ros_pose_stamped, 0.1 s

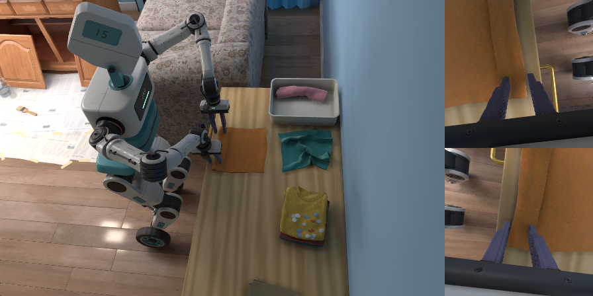R 420 -86 31, 10 21 -97, 99 0 11, 36. L 419 91 30, 9 -21 -97, -100 0 -10, 36. Base. Camera 768 -1082 1493, -18 58 -79, 98 14 -11
right_pose: {position: {x: 0.4196, y: -0.0864, z: 0.0311}, orientation: {x: -0.697, y: -0.707, z: -0.113, w: 0.038}}
right_gripper: {position: 0.0360}
left_pose: {position: {x: 0.4185, y: 0.0911, z: 0.0302}, orientation: {x: 0.699, y: -0.705, z: 0.108, w: 0.040}}
left_gripper: {position: 0.0360}
base: {forward: 0.0000, left: 0.0000, turn_left: 0.000}

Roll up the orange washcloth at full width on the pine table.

right_pose: {position: {x: 0.4193, y: -0.0864, z: 0.0224}, orientation: {x: -0.697, y: -0.707, z: -0.114, w: 0.036}}
left_pose: {position: {x: 0.4188, y: 0.0915, z: 0.0221}, orientation: {x: 0.699, y: -0.705, z: 0.109, w: 0.039}}
base: {forward: 0.0001, left: 0.0000, turn_left: 0.000}
